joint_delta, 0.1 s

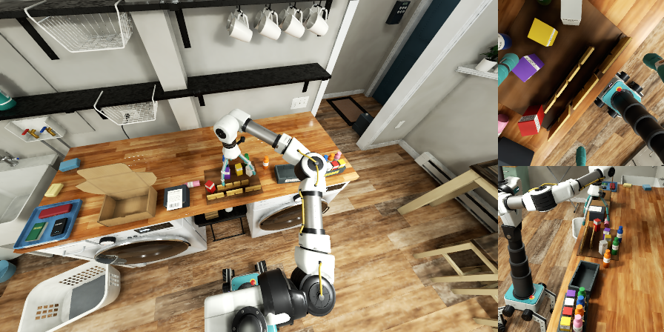R joints 110 21 -91 70 -76 105 40, 561 -39 1212, -4 -7 -100, -98 -17 5, 175, tips 0 -96 200, 83 48 200, -83 48 200. Torso joints 418. Camera 58 -20 1935, 59 -10 -80, -18 -98 0

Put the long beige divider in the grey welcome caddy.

R543419423449521499530500m500500500
